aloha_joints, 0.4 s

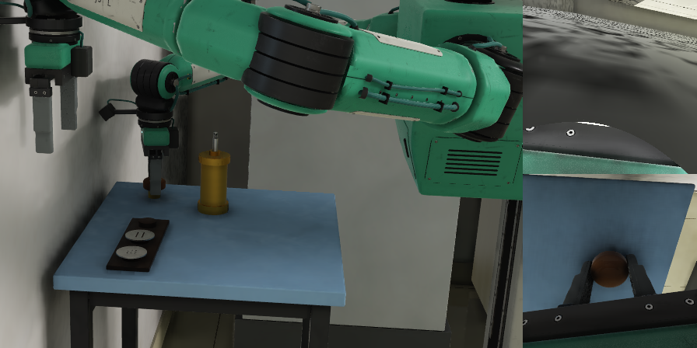R joints 79 37 -87 98 -100 87 -132, 593 -159 25, 0 0 -100, 23 -97 0, 42. L joints 108 51 -95 85 101 -100 35, 640 352 260, 0 0 -100, 0 -100 0, 110. Torso joints 542. Camera 335 1450 557, 3 -95 -30, -100 -4 4
[1.892, 0.882, -1.666, 1.492, 1.762, -1.737, 0.617, 1.00, 1.371, 0.646, -1.522, 1.717, -1.738, 1.521, -2.298, 0.38, 0.542]

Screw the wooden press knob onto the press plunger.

[1.890, 0.884, -1.667, 1.494, 1.760, -1.734, 0.618, 1.00, 1.443, 0.658, -1.501, 1.774, -1.677, 1.579, -2.325, 0.29, 0.544]
